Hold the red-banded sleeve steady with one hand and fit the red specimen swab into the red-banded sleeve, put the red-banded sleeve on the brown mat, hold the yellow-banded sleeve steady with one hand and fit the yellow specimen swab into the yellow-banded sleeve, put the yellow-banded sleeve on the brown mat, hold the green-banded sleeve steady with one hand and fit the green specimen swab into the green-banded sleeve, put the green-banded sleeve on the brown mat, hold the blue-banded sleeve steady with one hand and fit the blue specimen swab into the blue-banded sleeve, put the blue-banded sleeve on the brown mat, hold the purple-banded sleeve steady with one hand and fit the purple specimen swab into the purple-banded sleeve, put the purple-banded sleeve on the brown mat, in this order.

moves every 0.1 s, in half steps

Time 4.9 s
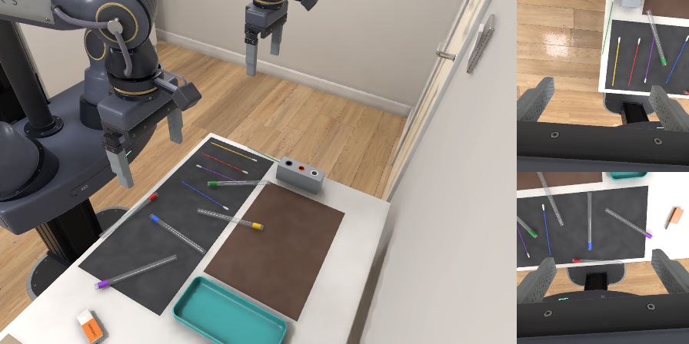C545 R464599352500600500453500412110e387525347 L509598437500600500453500412110e444525479

R497500500500500500460 L497498500500500500460
R491512508500514500460 L487514498500500500460
R483536522500534500460 L473536495500500500460
R472562538500558500500 L456562492500502500500
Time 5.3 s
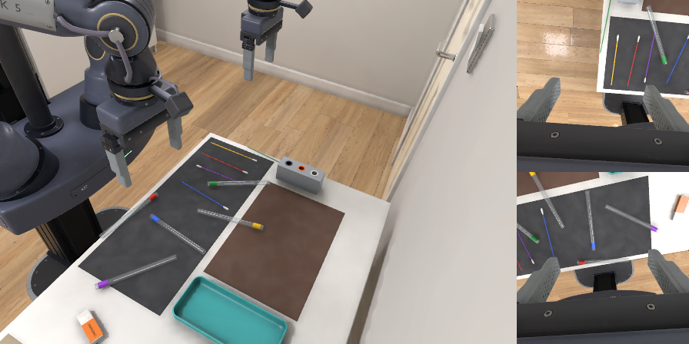C545 R461604355500600500439500421094e386525347 L506603437500600500453500412088e444525479

R464582549500576500460 L442582489500502500460
R461592554500586500460 L434596486500502500460
R459598559499592499460 L430600484499502499460
R458602560499594499468 L430602484499504499465
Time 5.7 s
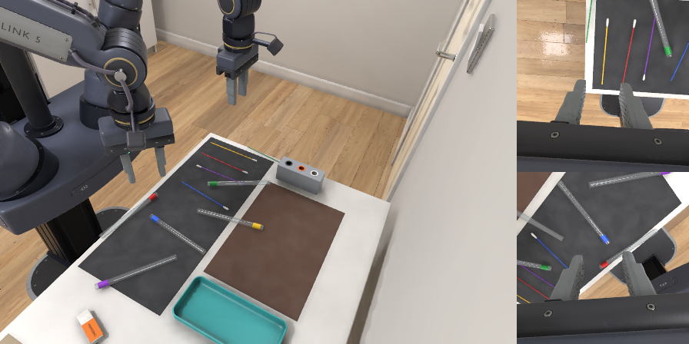C545 R454623367500600499404499471036e388524351 L493623434500600500451500413031e443524480

R456602561501596499500 L431602486
R458598557501594499500 L432600484500502500500
R459594556500590500500 L434596486500502500500
R465582550500580500500 L441584487
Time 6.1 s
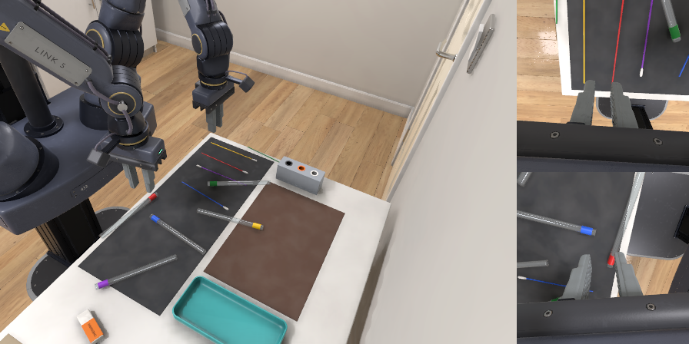C545 R446644379499600500406499534026e397524361 L480643431500600500450501414017e449526474

R469570543500568500500 L449572490499502501500
R478546526501546499500 L465548492
R488518511 L483518497
R496502501
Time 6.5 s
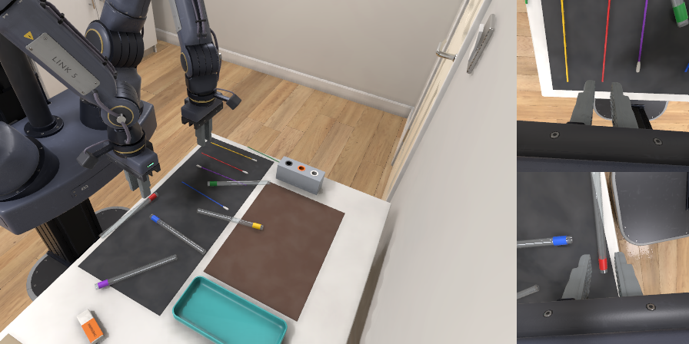C545 R442652383500600500419500558026e404526370 L474652430500600500449500414017e454528468

R499498501500500500500
hold
hold
R500510500 L499512501
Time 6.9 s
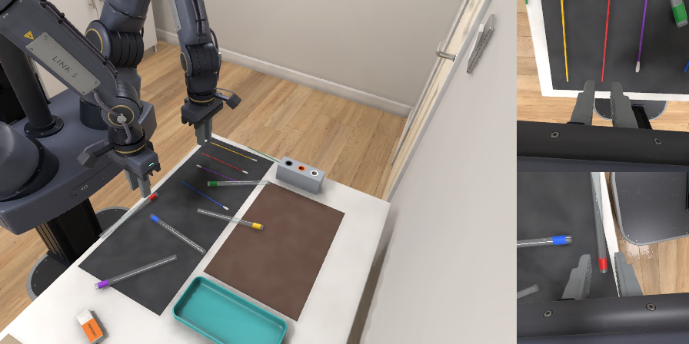C545 R443652383499600500419500558026e404526370 L474652430500600500449500414017e454528468

R501526501 L499530499
R501540501 L499542499501498499500
R500542500499502499500 L499544499
R497534500 L497536500
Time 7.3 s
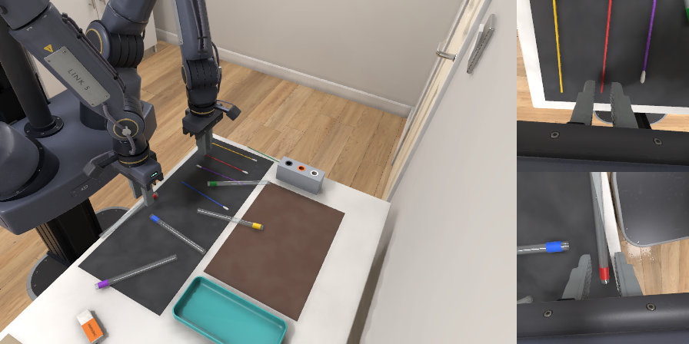C545 R443660384500600499419500559026e411530373 L474661429500600500450500414017e460530461

R499526501 L497526500
R497516500 L497514500
R499506499 L497506500
hold
hold
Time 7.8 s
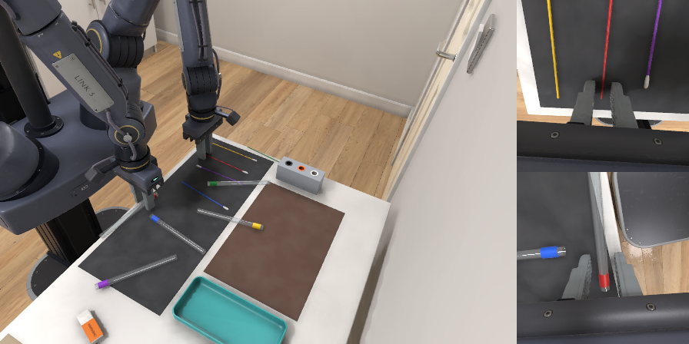C545 R443663383500600499419500559026e414532374 L474663430500600500450500414017e463532457

hold
hold
hold
R497498500
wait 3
L499500499
L499502499
hold
hold
R497498500500500500474 L497500500500500500483
hold
L497498500
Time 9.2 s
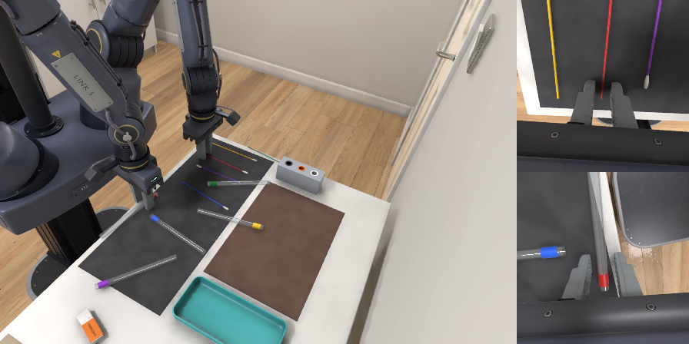C545 R443663384500600499419500559026e414532374 L474663429500600500450500414012e463532457

hold
hold
hold
hold
hold
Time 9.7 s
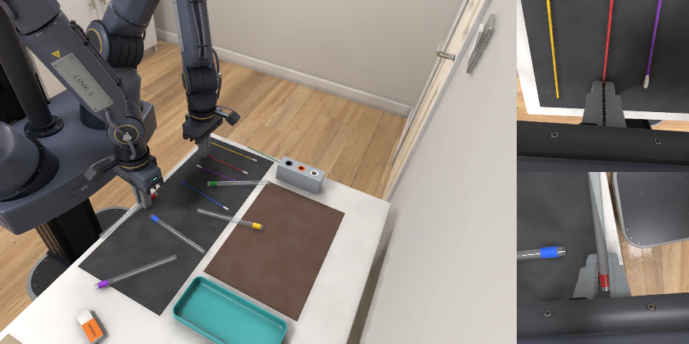C545 R443662384500600499419500559010e414532374 L474663429500600500450500414001e463532457

R500478500 L500480500
R504458502503496500500 L499458499499500501500
R518446505513480499500 L495430491494496511500
R535448505524462499500 L490412484488492522500
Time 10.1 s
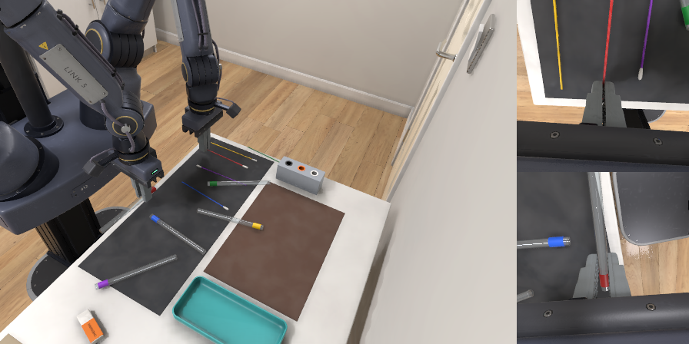C545 R444656384500600503416499554010e409529369 L474656429497600499450498413001e458529465

R564450506537442498500 L486392471482488536500
R583454506545430493500 L481384460478486546500
R595458506550426486500 L478378451476484553500
R596460508550428480500 L480378450479486553500
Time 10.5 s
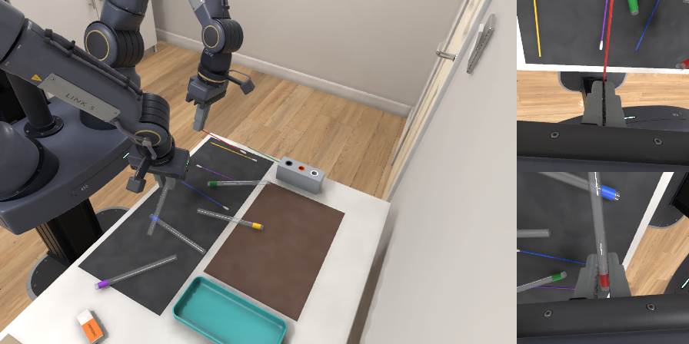C545 R460646385497595531401494510010e411535345 L471633422470594484464473411001e451527478

R597460509550430471500e540584400 L480374450479486553500
R599460508553432466500 L478376451479486553500
R599458508553434460500 L476388449482488551500
R596458508552438456500 L474410447486492546500
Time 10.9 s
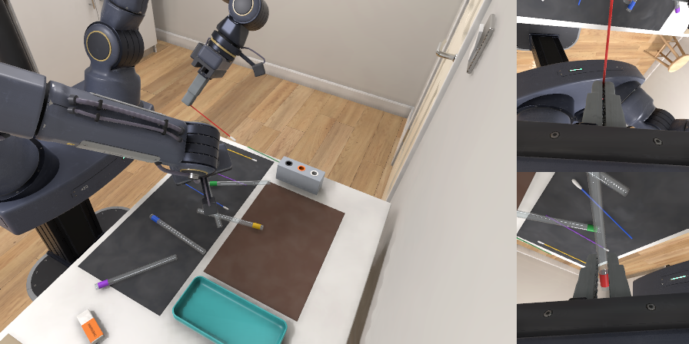C545 R481638386495579561409521464010e419553327 L467608412442575468486452414001e451528479

R585464508546450456500 L471460453489494535500
R566472506539464463500 L472504465494496522500
R535482505523480478500 L479518481
hold
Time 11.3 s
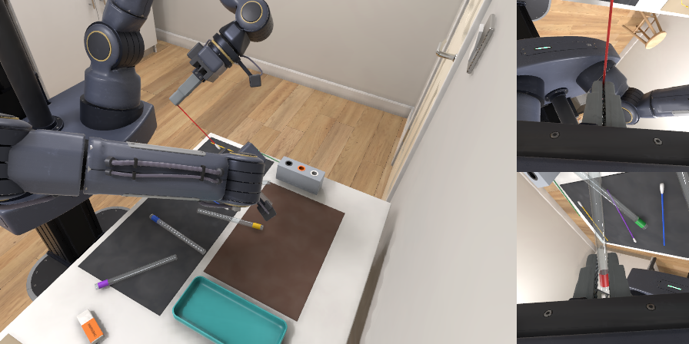C545 R495632387493562578430553452010e427570322 L462605404430562463497446416001e456530476

R498498504
hold
L500498500
L502498496501498501500
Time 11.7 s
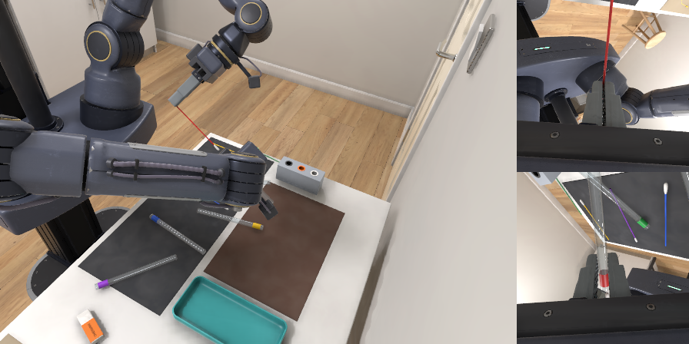C545 R495632387494562578431554452010e427570322 L462605404430562463497446416001e456530476

L503498492503496500500
L506502492
L509506495
L511510495
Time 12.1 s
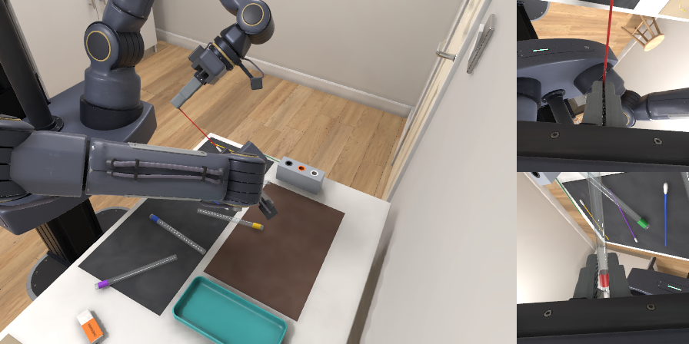C545 R495632387493562578431554452010e427570322 L463606403431562463499447415001e458530475

L514512492
L521518488
L529524484
L537532481
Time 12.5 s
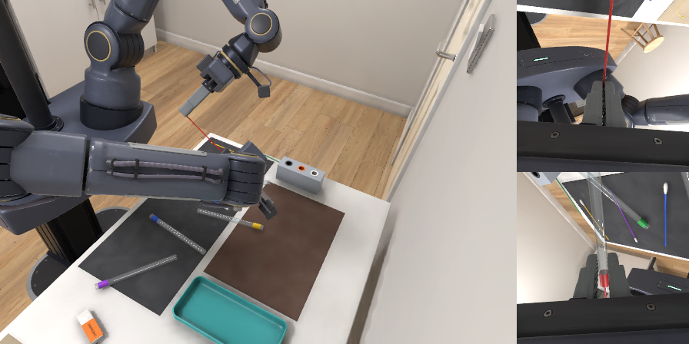C545 R495632387493562578431554452010e427570322 L468610400431562463499447415001e463533472

L543536478
L547540477500500500500
L549538476
L544536477
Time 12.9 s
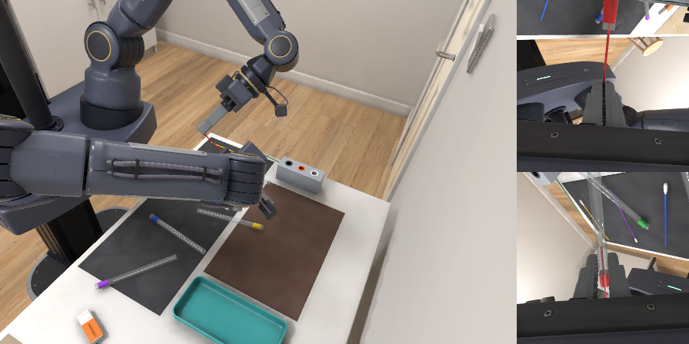C545 R495632387493562578431554452010e427570322 L478618395430562463499447415001e473540466

L539532480
L530526482
L521518488500500500515
L510510493
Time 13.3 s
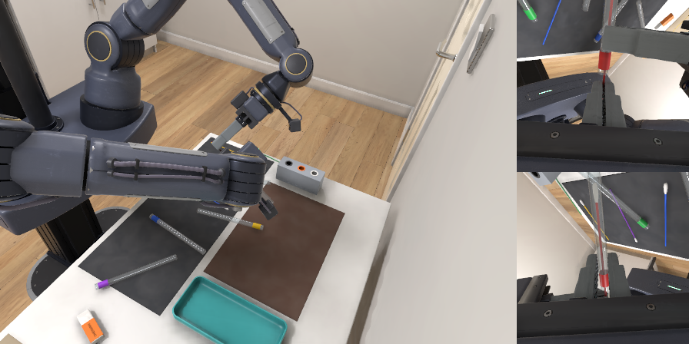C545 R495632387493562578431554452010e427570322 L485623392430562463499447415001e479546461

hold
hold
hold
hold
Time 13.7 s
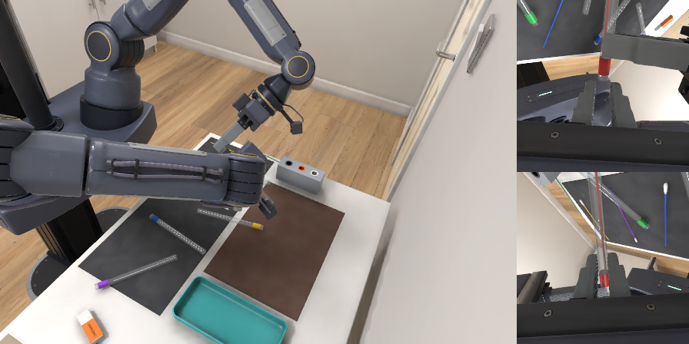C545 R495632387493562578431554452010e427570322 L485624391430562463499448415016e479546461

R507516482483496494500 L507486510496504493500
R518532464465492489500 L517476517489514486500
R524540452454490486500 L531486518475530471503
R525542448449492485500 L542508509464546457500
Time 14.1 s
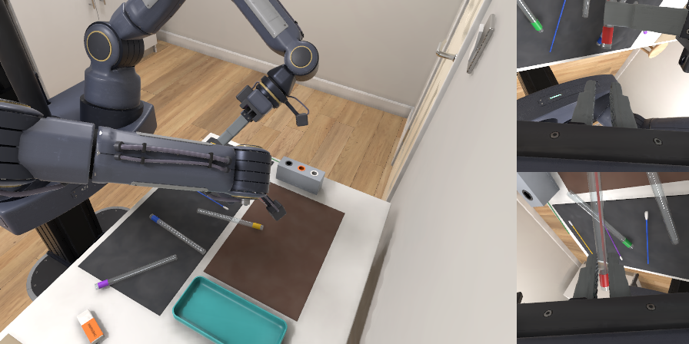C545 R498637381494576565436547439010e429567327 L489621394433565465484441421016e478545462

R525542445448492486500 L551524504456560448500
R524540444449490488500 L554532501456570445500
R525538445451488489500 L554538501457576444500
R525538445451488489500 L554538498460580444500
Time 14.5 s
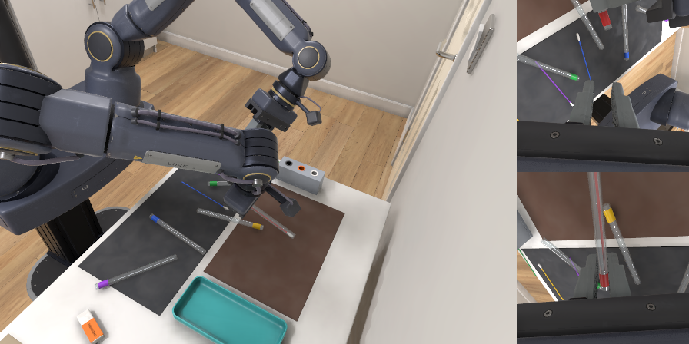C545 R504646370498594534445527421010e433563335 L500628394445578471432438461019e482549462

R524542450449488490500 L554538498464584445500
R518546455452488493500 L555538497466588447500
R512550469465492495500 L554538498471590450500
R506552480480496497500e521524516 L555538500476592451500
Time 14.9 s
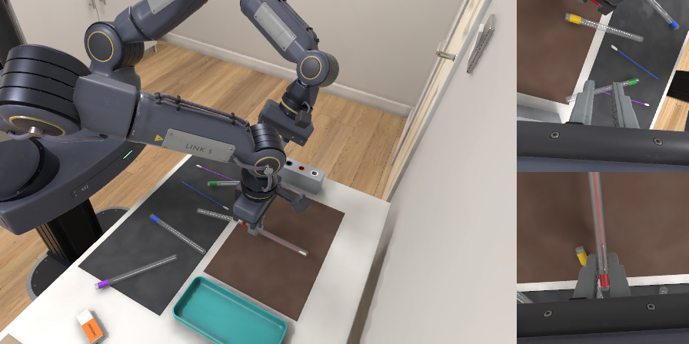C545 R508655361501600503452503412010e437563345 L512636394461590479409466525019e486555460

R500546492490498498500e516526502 L555536497480594456500
R497532497497500500514e510520499 L552536497485594459500
R497516503500500500510 L554536498490596460500
R497504500 L554534498492598463500
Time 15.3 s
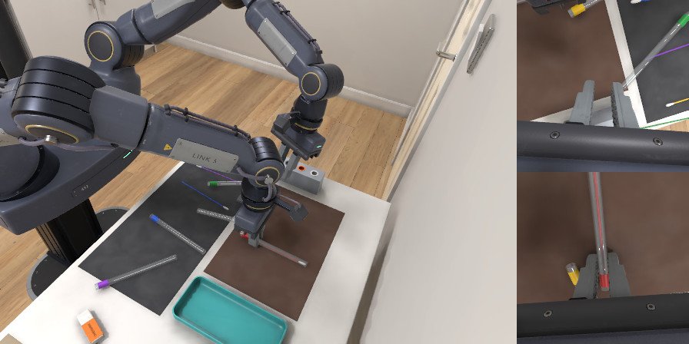C545 R508663360502600499452499412010e440567345 L524644393479597489442496581019e489560457

L554534498498596466500
L551532498504594469500
L542526498505580476500
L531520501505562482500
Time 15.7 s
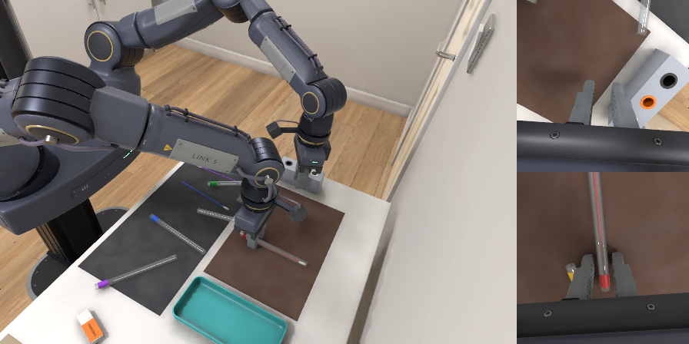C545 R508663360502600499453500412020e440567345 L535651393495600498503502600019e492566452

L518510502503536489500
hold
hold
L497498500
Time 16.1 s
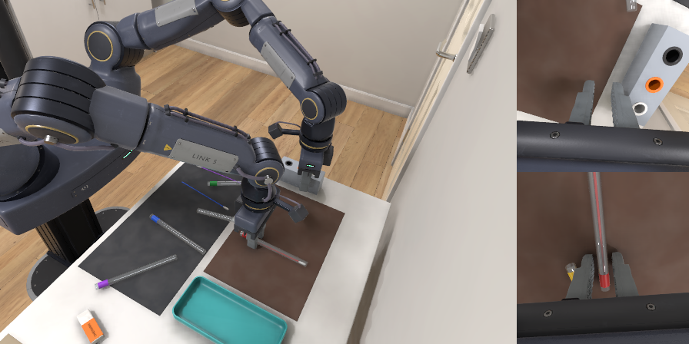C545 R508663360502600499453500412020e440567345 L537652393499600500519500598019e492567452

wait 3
L497498500
hold
hold
R499474501500498500500 L497498500
R497454503500492500500
R498456504500472500500
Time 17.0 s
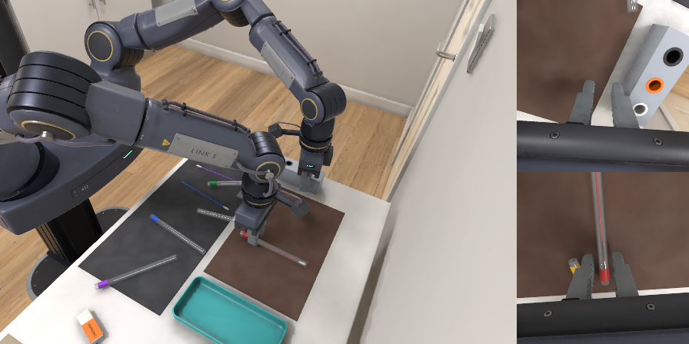C545 R509658360502600499455500411020e438564345 L537652393499600500519500598019e492567452

R496480504500448500500
R497488503500424500500
R496490504499408501500
R494490508499402501500
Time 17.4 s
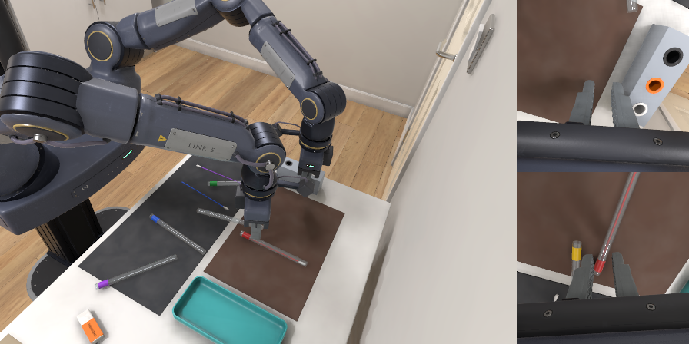C545 R508655361502600499502499400020e437564343 L537652393499600500519500598019e492567452

R494490511499396501500
R494490511499398501500
R494492511499398501500e500518483
R495494513500398500500
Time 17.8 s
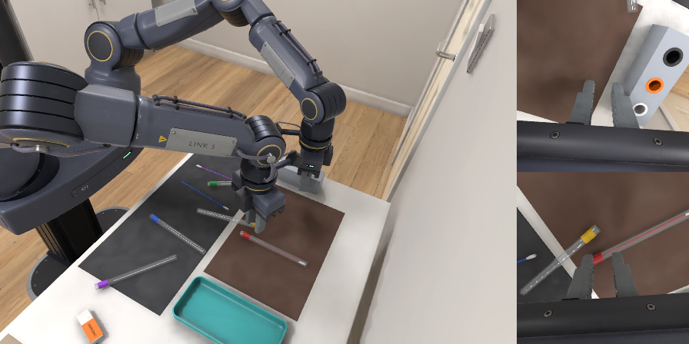C545 R507653363501600499569499428020e437566340 L537652393499600500519500598019e492567452

R494496511500398500500
R495496513499398501500
R494498511499400501500
R494498514500398500500
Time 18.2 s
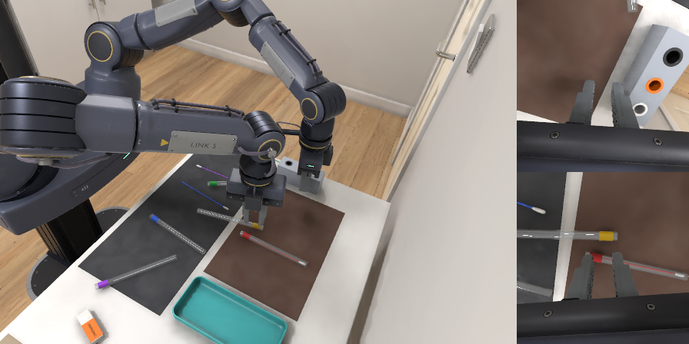C545 R507653366501600500600499493020e437569338 L537652393499600500519500598019e492567452

R493498513500398500500 L497498500
R494496514500396500500e506522489
R495498513500400500500
R494498511500400500500
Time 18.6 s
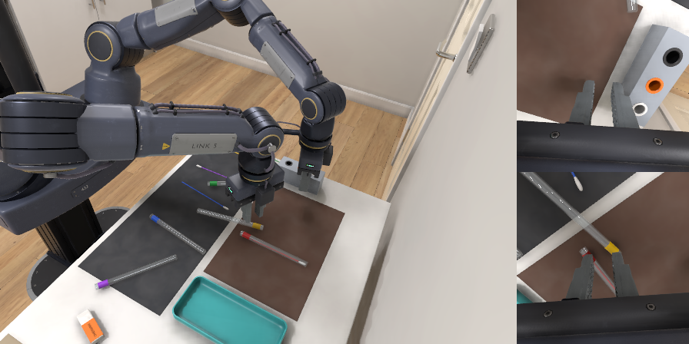C545 R506652368500600500579500561020e438572336 L537652393499600500519500598019e492567452

R493498513500406500500
R494498511500422500500
R497498508500440500500
R497498503500464500500
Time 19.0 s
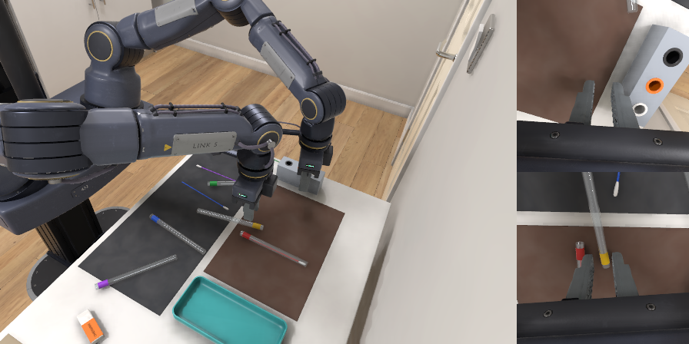C545 R505652370500600500533500594020e438574335 L537652393499600500519500598019e492567452

hold
hold
hold
L491480505500488500500
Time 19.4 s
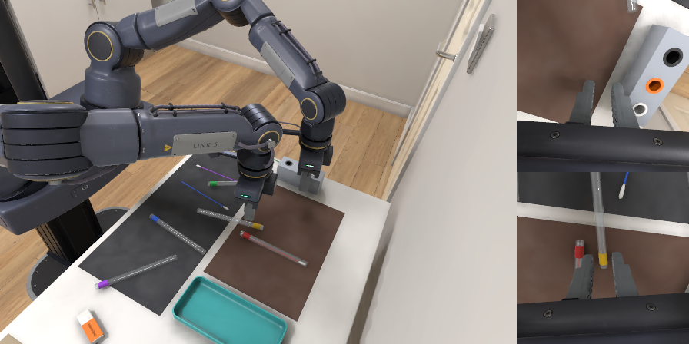C545 R505652370500600500528500596020e438574335 L537652393499600500519500598019e492567452

L481466512500474500500
L463466527500450500500
L445484541500428500500
L434496552500410500500
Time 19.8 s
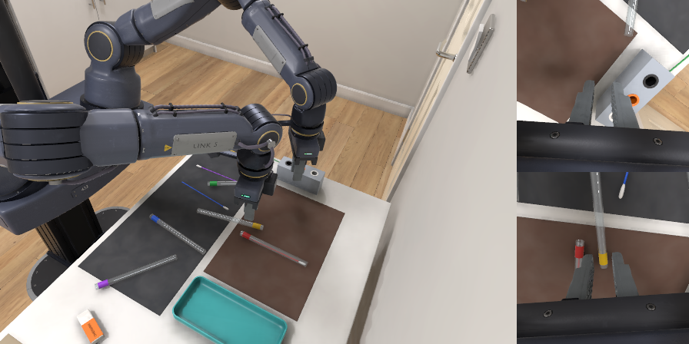C545 R505652370500600500528500596020e438574335 L532647397500600500494500600019e488558457

L427502559500400500500
L425504561501398501500e458446534
L424506562501396501500
L425506561500396500500
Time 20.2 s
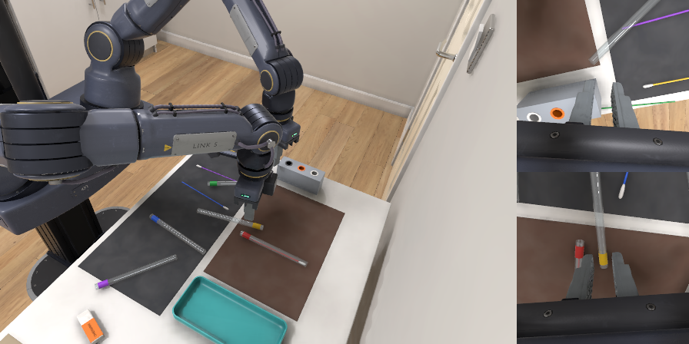C545 R505652370500600500528500596020e438574335 L516648411500600500424500565019e478545464

L424506562500394500500
L425506561501396501500
L424506562501396501500
L427506559500398500500
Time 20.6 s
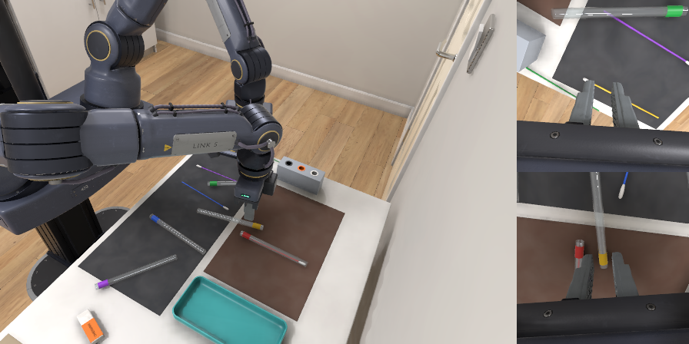C545 R505652370500600500528500596020e438574335 L500650424500600500400500496019e467535468

L425506561500396500500
L425506561500396500500
L428506558500402503500
L441504548500418503500
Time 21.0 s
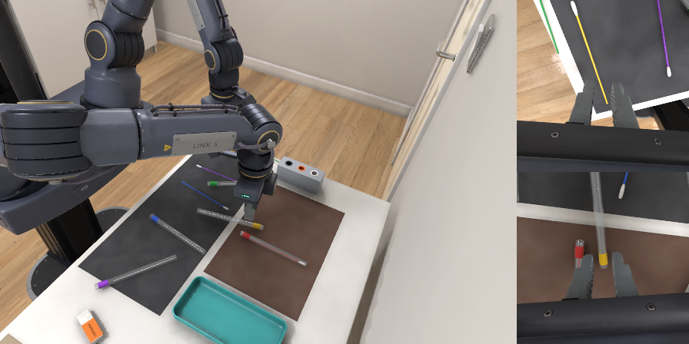C545 R505652370500600500528500596020e438574335 L486651436500600500428500430019e456529471

L454504536500436500500
L474502519500464500500
hold
L499498501
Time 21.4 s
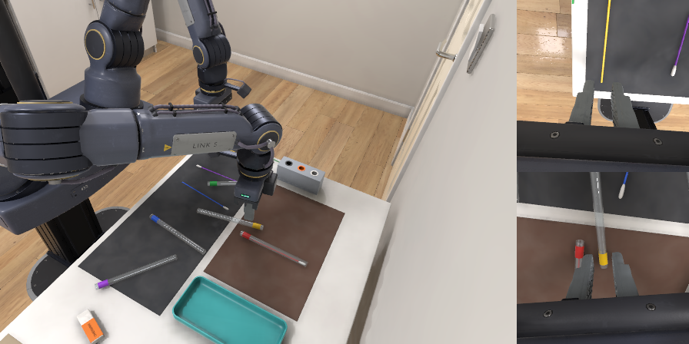C545 R505652370500600500528500596020e438574335 L480652441500600499453500412019e452527473

L497498500
R497502500 L497502500
R497516500 L497518500
R497532500 L497534500
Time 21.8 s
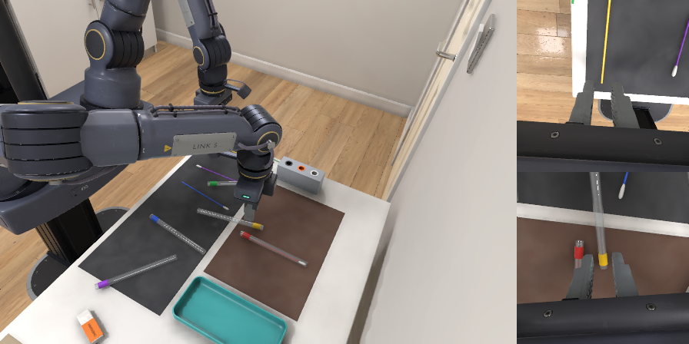C545 R505653371500600500528500596020e438575335 L480653441500600499452500412019e453527472

R500542500 L499542499
R500540500e510528499 L499542499
R497532500e509526497 L497534500
R497520500 L497522500501502499500
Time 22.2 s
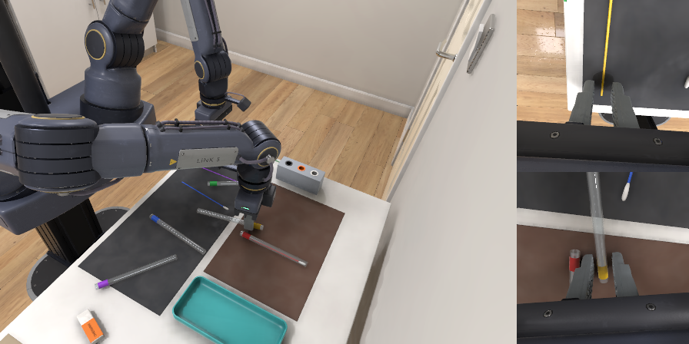C545 R506662370500600500528500596020e440579335 L480662441500600500452499412019e461531466

R499510501 L497510500
hold
hold
R497498500500500500479 L499500501500500500481
hold
